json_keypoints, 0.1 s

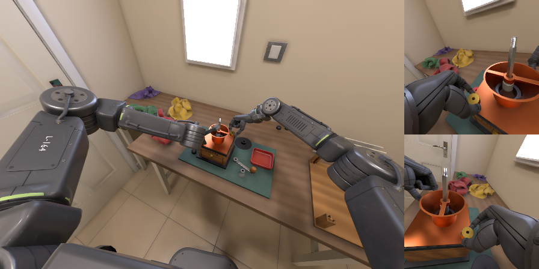R 614 -50 131, -32 29 -90, 69 72 -1, 10, tips 13 23 104, 13 55 105, 5 37 54, -8 34 49, -18 34 44. L 540 82 131, 27 -35 -90, -78 -62 1, 10, tips 12 -23 104, 14 -55 105, 6 -37 54, -8 -34 49, -18 -34 44. Base. Camera 135 14 574, 70 13 -70, 18 -98 0
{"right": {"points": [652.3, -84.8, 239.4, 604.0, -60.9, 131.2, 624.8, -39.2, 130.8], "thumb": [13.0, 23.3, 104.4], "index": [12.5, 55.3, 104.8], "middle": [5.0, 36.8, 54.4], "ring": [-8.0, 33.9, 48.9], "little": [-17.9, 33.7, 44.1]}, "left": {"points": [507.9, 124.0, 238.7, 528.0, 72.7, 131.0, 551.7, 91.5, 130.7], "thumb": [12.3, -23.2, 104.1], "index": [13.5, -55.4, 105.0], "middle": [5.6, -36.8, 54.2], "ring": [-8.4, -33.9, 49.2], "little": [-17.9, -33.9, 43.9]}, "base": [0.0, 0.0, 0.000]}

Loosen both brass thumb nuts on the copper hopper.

{"right": {"points": [656.9, -75.8, 238.8, 606.9, -56.6, 131.0, 617.4, -39.7, 130.9], "thumb": [13.0, 37.9, 100.3], "index": [14.1, 43.3, 101.6], "middle": [5.0, 36.8, 53.8], "ring": [-8.1, 34.3, 48.2], "little": [-17.6, 33.9, 43.8]}, "left": {"points": [499.2, 116.5, 239.2, 532.2, 75.1, 131.0, 545.1, 90.4, 131.0], "thumb": [14.3, -36.1, 100.1], "index": [15.0, -42.5, 101.0], "middle": [5.6, -37.8, 52.4], "ring": [-8.4, -34.9, 48.1], "little": [-17.6, -34.2, 43.3]}, "base": [0.0, -0.1, 0.000]}
